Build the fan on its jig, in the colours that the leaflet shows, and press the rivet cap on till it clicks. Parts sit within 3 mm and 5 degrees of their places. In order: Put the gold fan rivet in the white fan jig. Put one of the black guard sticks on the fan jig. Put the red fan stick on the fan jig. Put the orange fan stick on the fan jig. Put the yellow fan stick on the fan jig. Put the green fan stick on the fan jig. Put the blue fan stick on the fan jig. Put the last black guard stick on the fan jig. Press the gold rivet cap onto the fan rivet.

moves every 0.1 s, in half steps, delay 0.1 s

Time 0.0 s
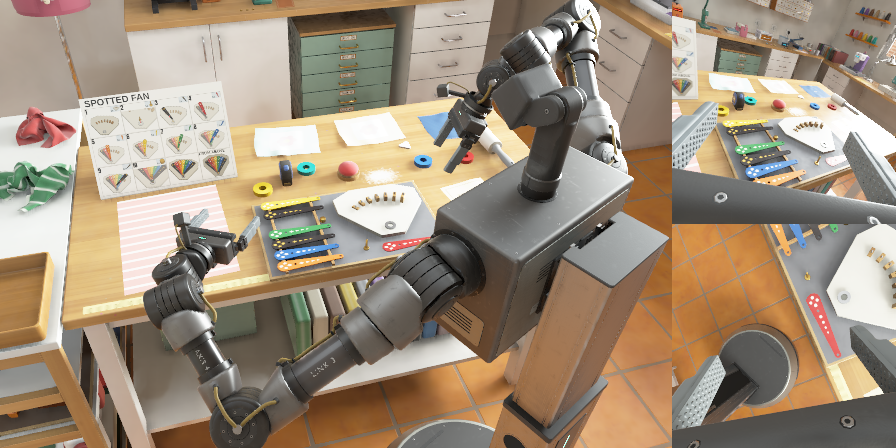C541 R564704544458590492494506600110e638642592 L446707493532509594594491469110e462730387

hold
R500496500 L500496500
R500486500e500486500 L500486500e500486500
R500472500e500472500 L500472500e500472500
R500458500e500460500 L501458499e500458500
R501448499e501452499 L501448499e497452500
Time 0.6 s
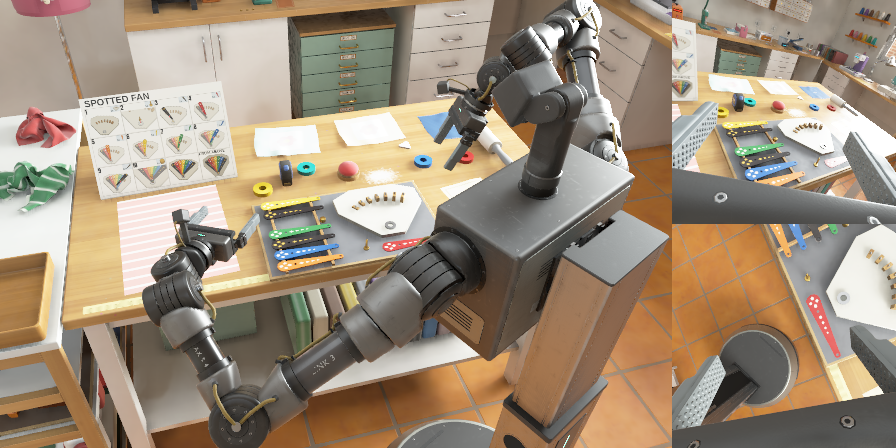C541 R563700545458590492494506600110e638637592 L446703493532509594594491469110e462725387

R501444499e503450497 L500442500e497448500
R500448500e501452499 L501448501e499452501
R501454501e500454500 L501454501e500456500
R501456501e500454500 L500456500e501456501
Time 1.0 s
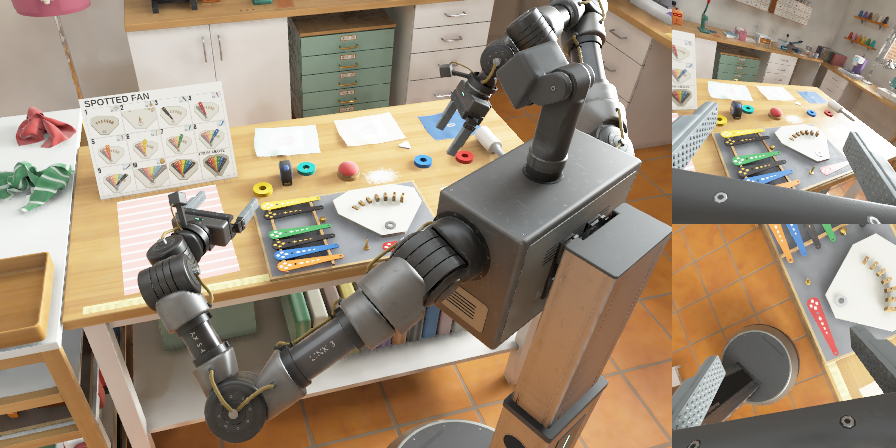C541 R563690544458590492494506600110e639628591 L446693493532509594594491469110e462716387

R500456500e500454500 L500456500e501454499
R500456500e500456500 L500456500e500456500
R500456500e500456500 L500456500e500456500
R500456500e500456500 L500454500e500456500
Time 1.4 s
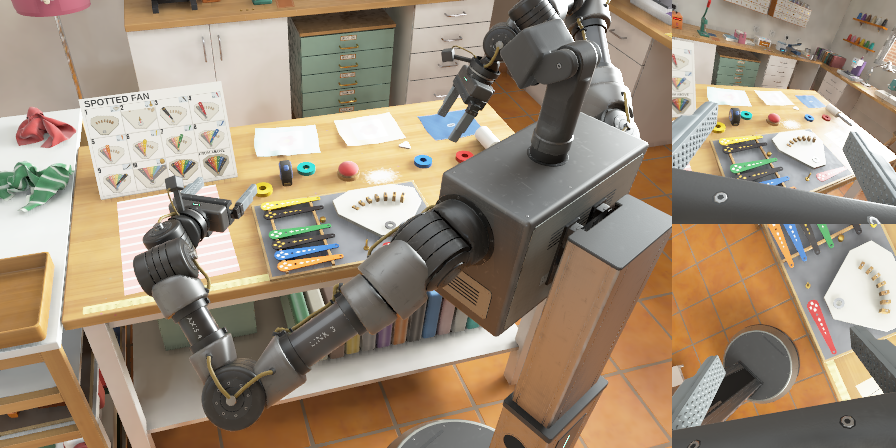C541 R564681544458590492494506600110e639619591 L446684493532509594594491469110e462707387

R500456500e500456500 L500456500e500456500
R500456500e500456500 L500456500e500456500
R500456500e500456500 L500456500e500456500
R500462500e497460503 L501462499e503460500
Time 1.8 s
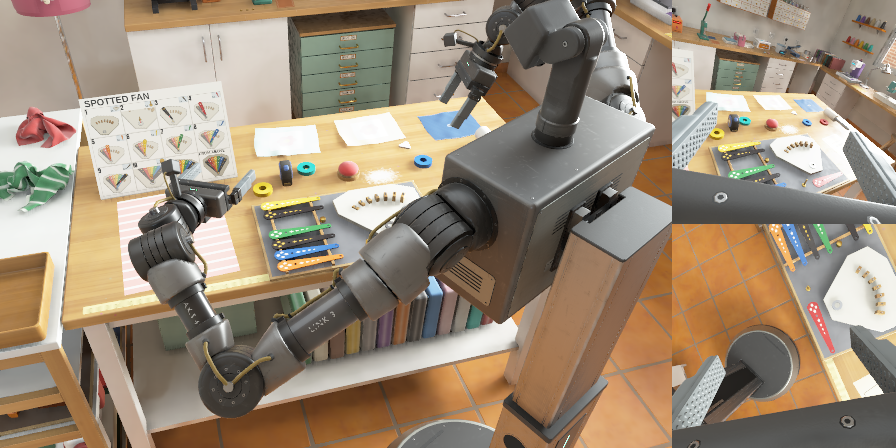C541 R563672545458590492494506600110e639610591 L446675493532509594594491469110e462698387

R501474499e496468504 L501476499e506468500
hold
hold
hold
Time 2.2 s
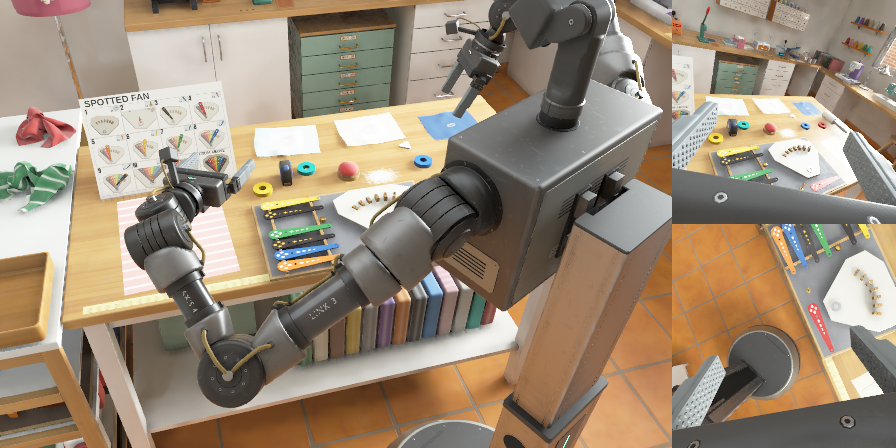C541 R564668544458590492494506600110e638606592 L446671493532509594594491469110e462694386

R499498501
hold
hold
L501498501 B500500503
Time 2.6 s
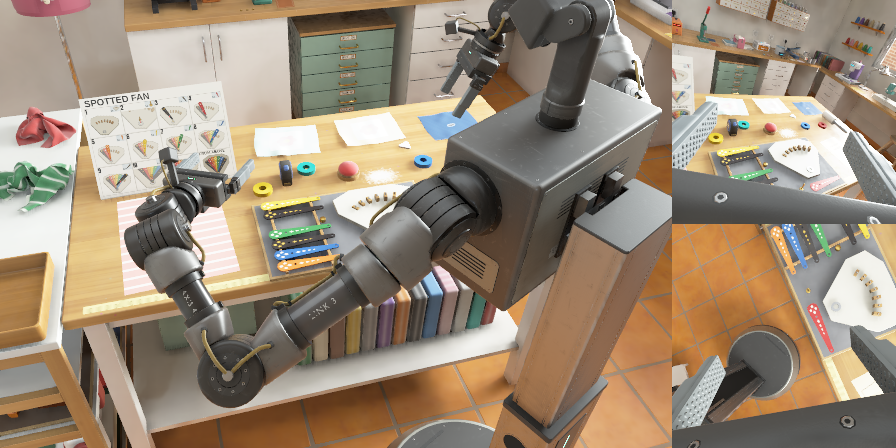C541 R563668545458590492494506600110e638606592 L446671493532509594594491469110e462694387

B500500511
B500500522
L498500496 B500500534
B500500544
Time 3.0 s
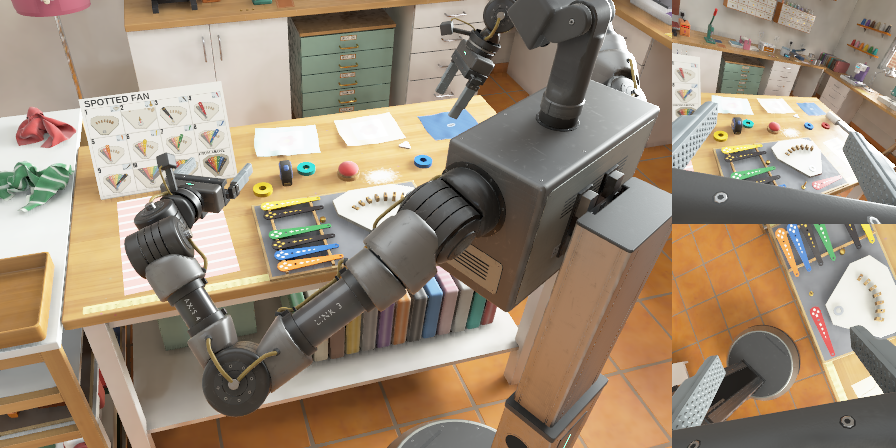C541 R558668543458590490488506599110e630606594 L444671484527509596596491474110e466694379

B500500553
B500500562
R499500499 L500498497 B500500568
B500500573
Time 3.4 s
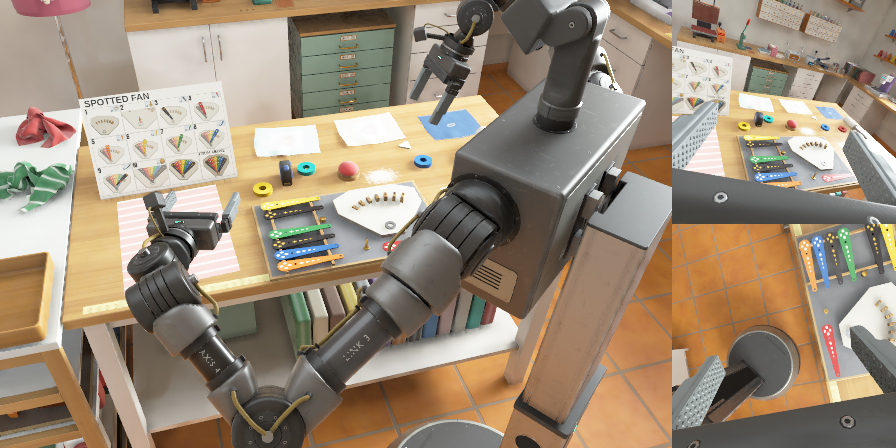C541 R543668534461590483471506595110e605606597 L441671456510509599599491491110e482694357

B500500578
L500500497 B500500581
R500498497 B500500580
B500500579
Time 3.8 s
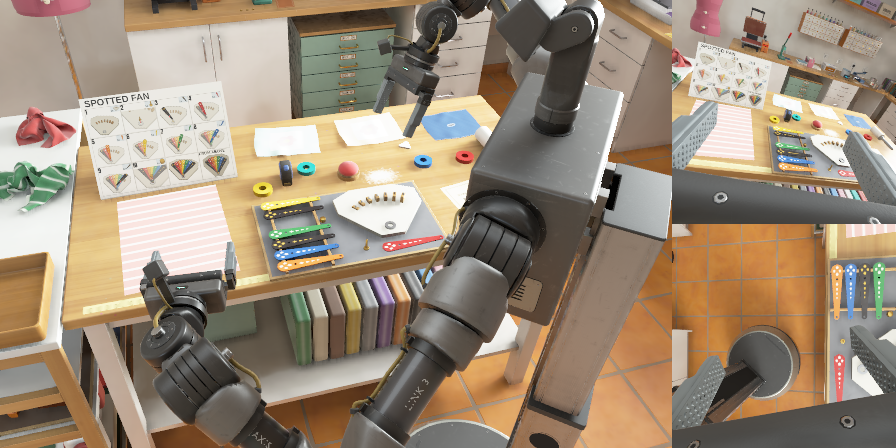C541 R525668518466590474449506586110e571606595 L444671419486509599598491515110e507694332

B500500578
B500500574
B500500568
B500500560
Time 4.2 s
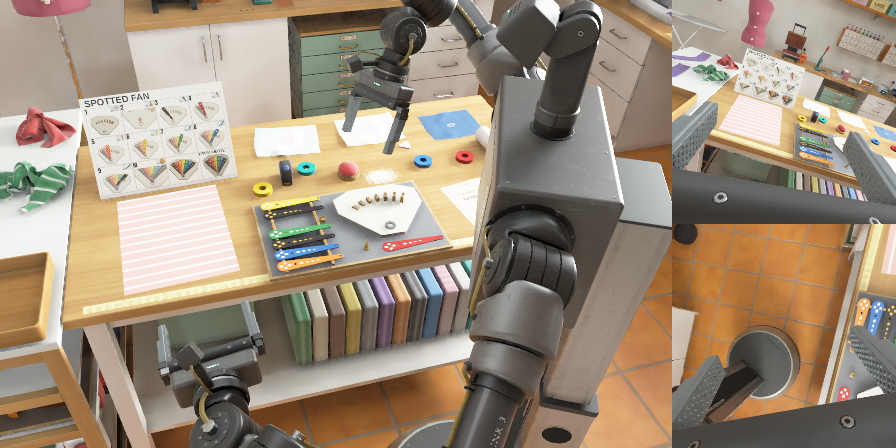C541 R513668501472590467432506573110e540606585 L456671386465509593593491536110e536694315

R501500501 L500500503 B500500552
B500500542
R502500504 L500498506 B500500532
B500500521
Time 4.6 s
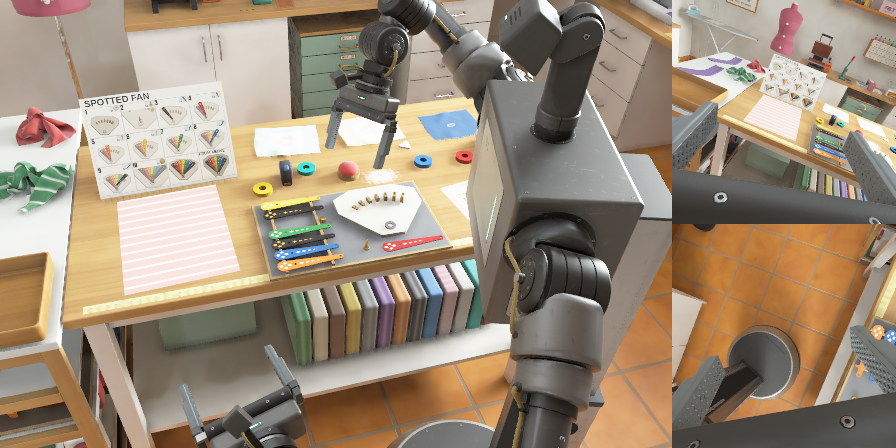C541 R508668489477590464423506563110e524606576 L466671368453509588587491548110e555694308

L499498504 B500500510
R502500504 L499500504
hold
hold
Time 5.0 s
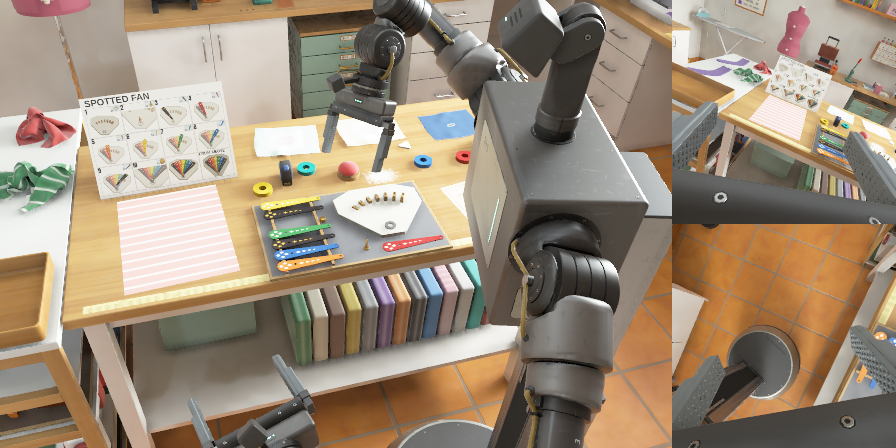C541 R507668488478590463422506562110e522606575 L467671366451509587586491549110e557694307

hold
hold
R495510503499504499460e509494502
R486524507500510497460e514484502
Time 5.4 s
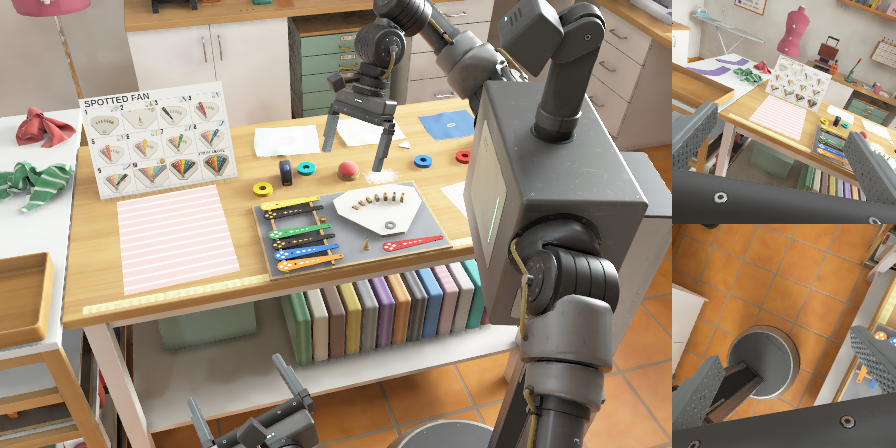C541 R507668488477590463422506562110e522606575 L467671366451509587587491549110e557694307

R474548514497522495460e516482500
R466570521495534493460e500498500
R459590528494546489460e486514498
R458602535495554488460e468536493
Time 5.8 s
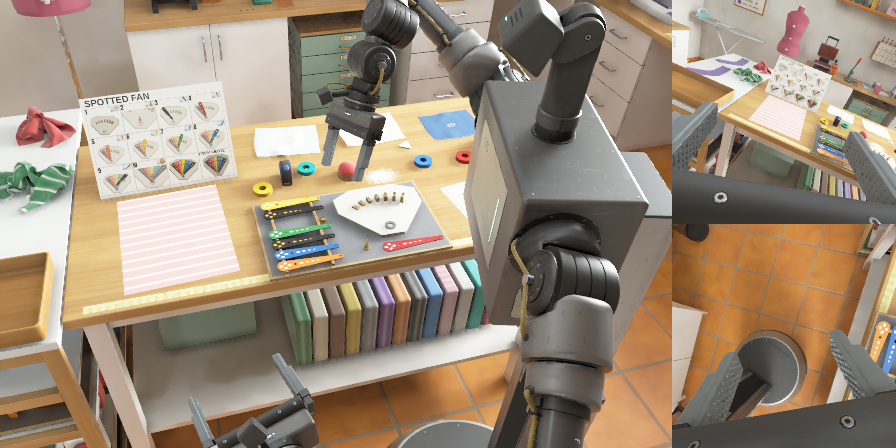C541 R501681492475591466437511577063e522605575 L467671366451509587587491549110e557694307

R463612545496558489465e463550497
R471618551498556490500e460564500
R482622559500554494500e462572504
R491620564501552496500e466578505
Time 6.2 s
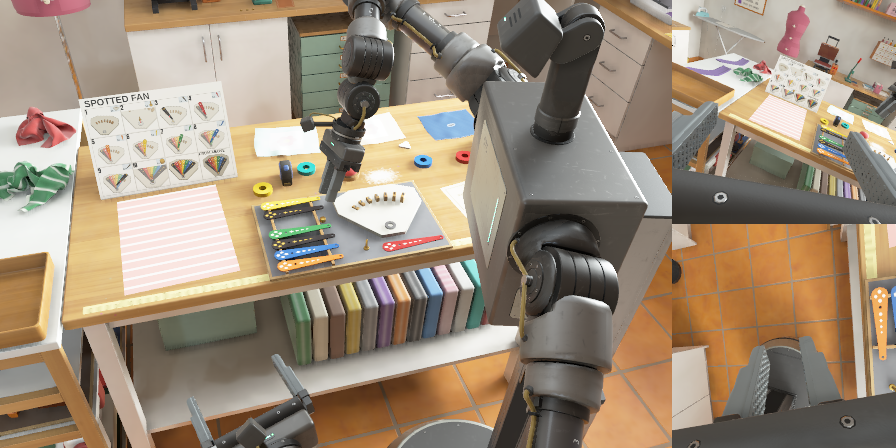C541 R495704501470592475471516594028e515617575 L467671366451509587586491549110e557694307

R503620572504552496500
R512616574505550497500
R522612578507546498500
R530608580507544501500
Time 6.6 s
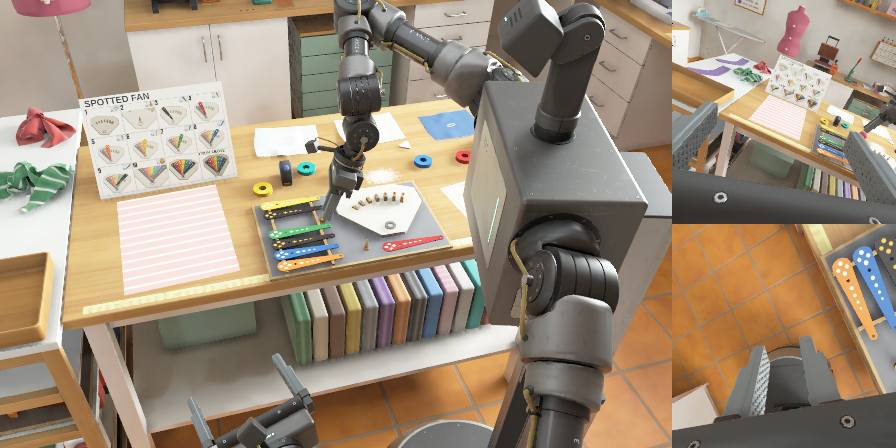C541 R496727515466593488504514599028e510633577 L467671366451509587586491549110e557694307

R539604585509542502500e495582512
R548596585509538505500e505584512
R556588587509534505500e519594527
R565582587510532506500e526598528
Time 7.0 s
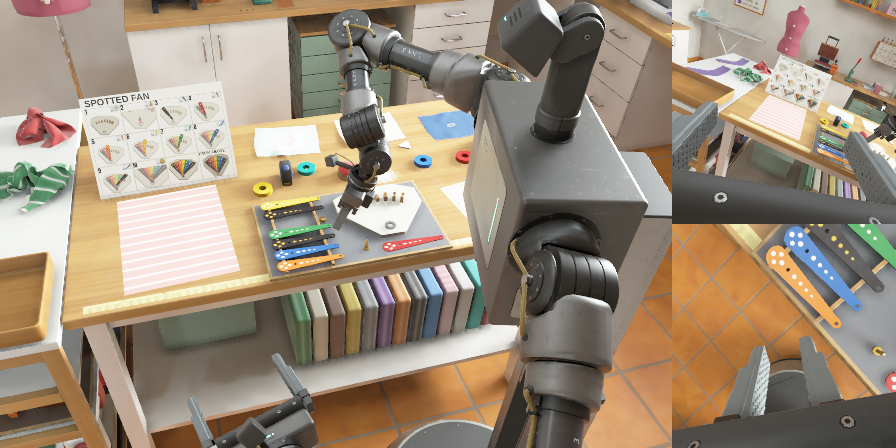C541 R505746532463593503530509595028e512651581 L467671366451509587587491549110e557694307

R572574591512530505500e528582522
R573564586514526505500e516570509
R570566572513520503500e503566487
R557562550511514502500e493564475
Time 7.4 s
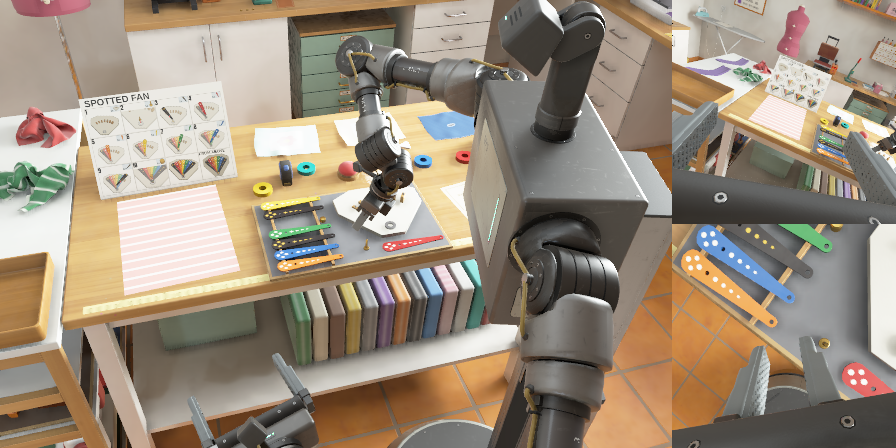C541 R519760548462591517547503588028e516666584 L467671366451509587587491549110e557694307

R540562527507508501500e530568511
R526558507503504500500e601574570
R519548503e635562592
R513534506e625536576
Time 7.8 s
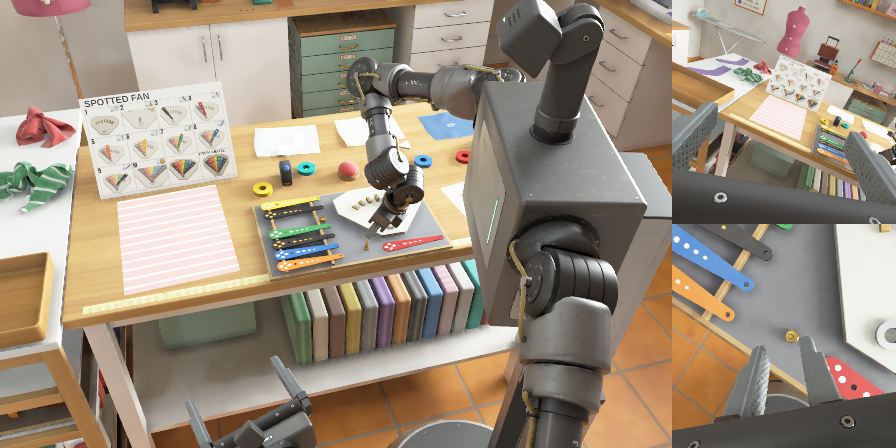C541 R526772552463590522550500586028e530680592 L467671366452509587587490549110e557694307

R504518504e585514546
R497506497e548504524
Re522500511
R497498492
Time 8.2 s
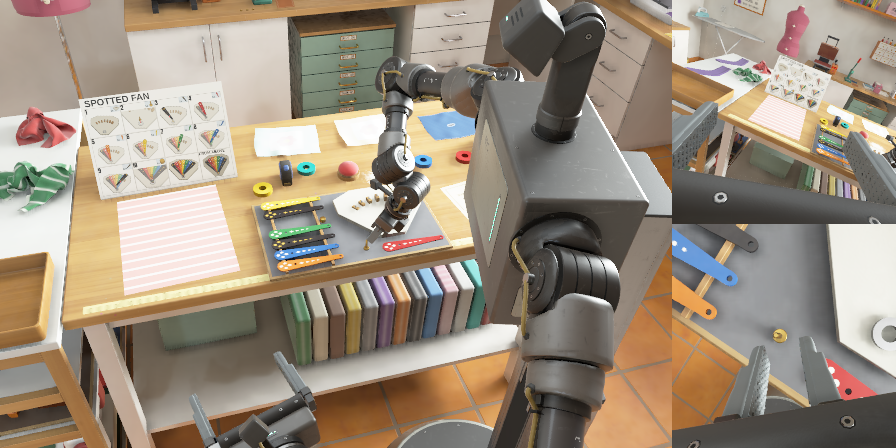C541 R526775552462590522550500586028e542682598 L467671366451509587587491549110e557694307

hold
hold
hold
R492510501e531502514
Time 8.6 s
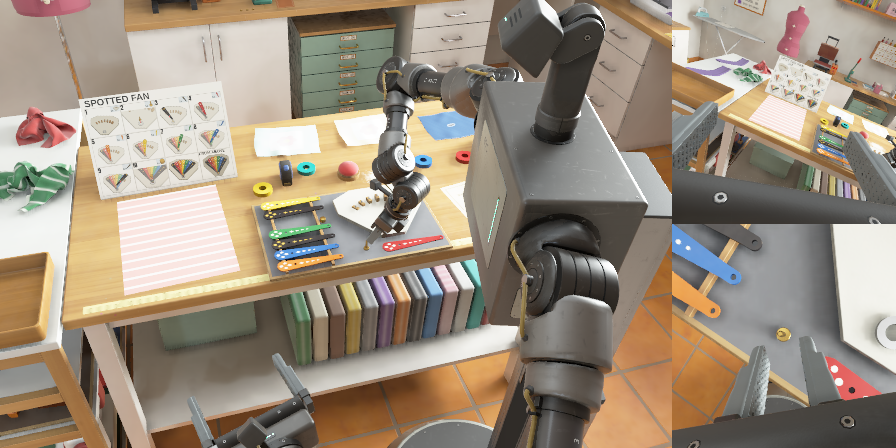C541 R527775552462590522550500587028e542682598 L467671366451509587587491549110e557694307

R485522502e547504520
R486528507
R490524505
R495518503
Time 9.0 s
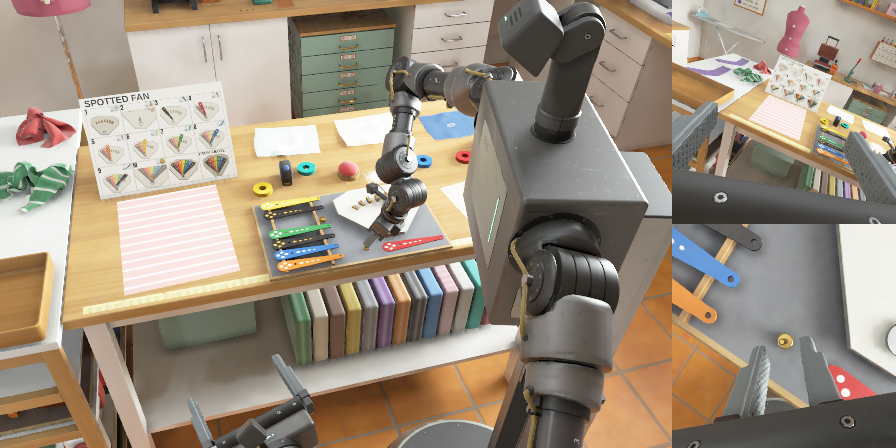C541 R524780553463590522550500587028e549683601 L467671366451509587587491549110e557694307

R494512500
R496506499
hold
hold
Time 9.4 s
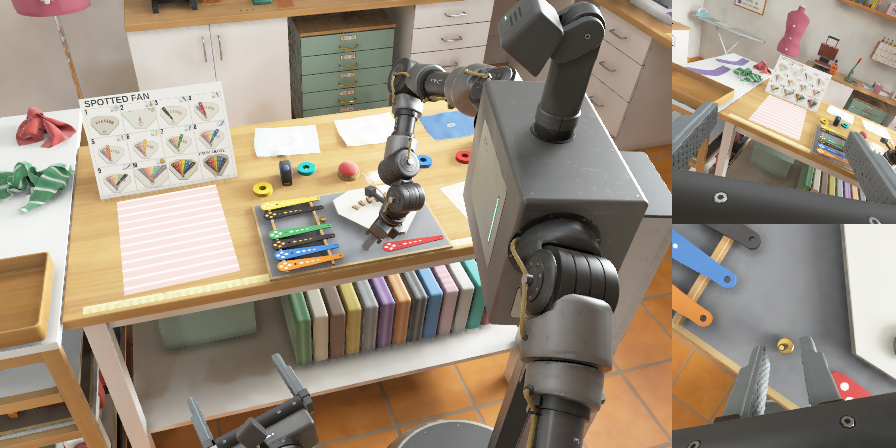C541 R523782553462590522550500587028e550684601 L467671366451509587587491549110e557694307

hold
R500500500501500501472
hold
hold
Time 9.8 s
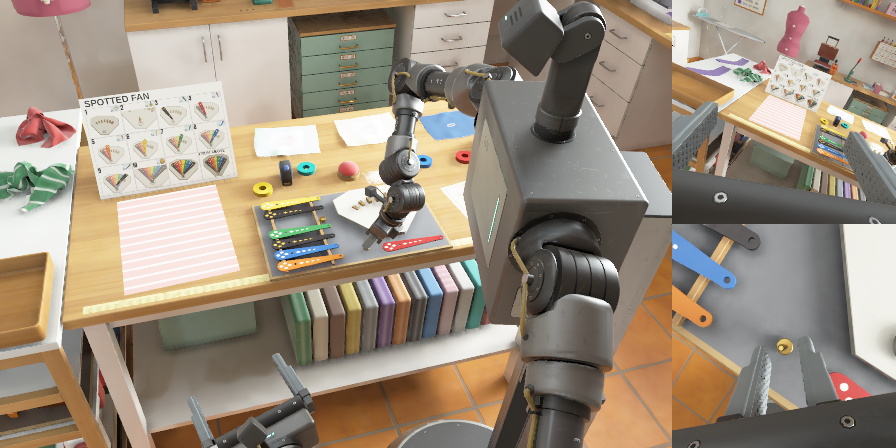C541 R524782553462590522550500587011e549684601 L467671366451509587587491549110e557694307

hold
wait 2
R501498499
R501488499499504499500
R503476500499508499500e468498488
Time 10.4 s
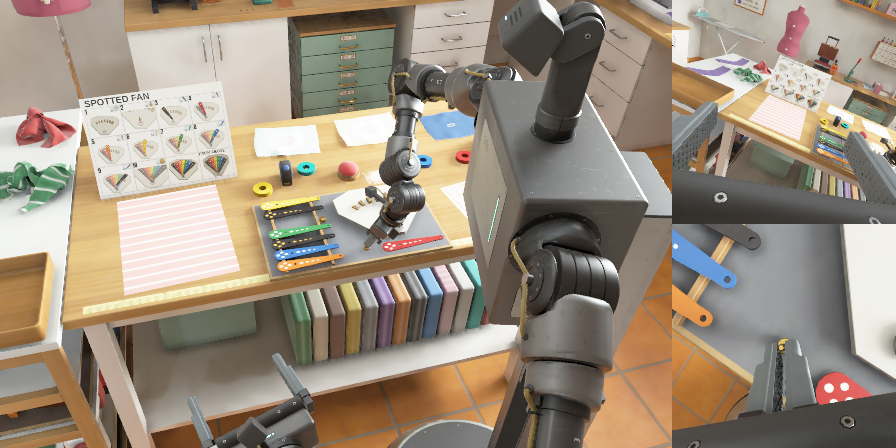C541 R524781553462590522550500587005e549684601 L467671366451509587587491549110e557694307

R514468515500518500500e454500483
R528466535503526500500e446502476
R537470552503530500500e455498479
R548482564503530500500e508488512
